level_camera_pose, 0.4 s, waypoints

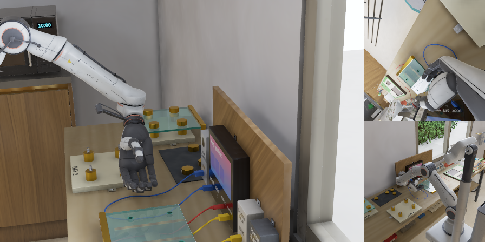R -148 691 1510, 29 1 -96, -17 98 -4, 62, tips 21 25 177, 30 108 178, 6 108 177, -18 109 173, -39 112 155. Base. Camera 829, -1 34 94, 100 3 0
R463673628529501404483598496062t500500500i500500500m500500500r500500500l500500500 B500500500

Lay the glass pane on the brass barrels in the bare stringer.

R463675628529500404484599495062m500499500l500501500
